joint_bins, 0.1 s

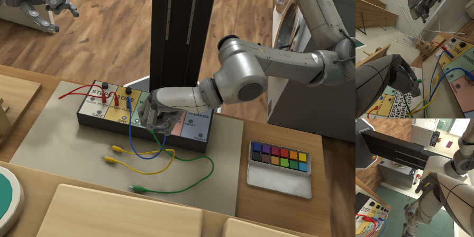R joints 7 65 2 125 145 -86 -145, 382 -231 972, 24 90 -35, -97 26 1, 39, tips 13 13 128, 16 89 130, 6 47 80, -11 44 72. L joints 38 46 -43 121 65 -46 -20, 595 51 893, 31 -30 -90, -13 93 -35, 0, tips 18 -41 123, 19 -61 124, 7 -49 68, -11 -47 60. Torso joints 677. Base. Camera 1006 137 1466, -62 -5 -78, -20 98 10

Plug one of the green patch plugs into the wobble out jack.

128 128 128 128 128 128 128 95 128 128 128 128 128 128 128 128 128 128 128 128 129 131 125 130 133 130 113 0 128 127 127 128 129 127 128 128 128 128 128 128 128 128 128 128
